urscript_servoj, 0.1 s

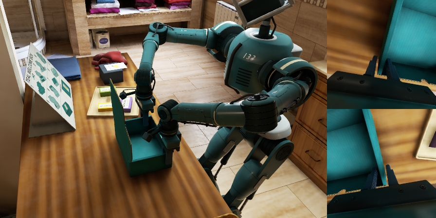R joints 96 24 -108 91 -85 75 -116, 481 -86 57, 0 0 -100, 1 -100 0, 26. L joints 102 34 -117 99 -83 68 -119, 467 151 51, 0 0 -100, 1 -100 0, 26. Torso joints 405. Base. Camera 761 869 778, -30 -78 -55, -94 34 3
servoj([1.6701, 0.4244, -1.8802, 1.5801, -1.4773, 1.3049, -2.0271]) # right
rq_move(195) # right
servoj([1.7823, 0.5910, -2.0502, 1.7242, -1.4443, 1.1881, -2.0687]) # left
rq_move(195) # left
set_torso([0.405])
set_base([0.000, 0.000, 0.0000])

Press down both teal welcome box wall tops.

servoj([1.7211, 0.3957, -1.8367, 1.4973, -1.4161, 1.3903, -2.0870]) # right
servoj([1.8396, 0.5923, -2.0040, 1.7006, -1.3818, 1.2691, -2.1036]) # left
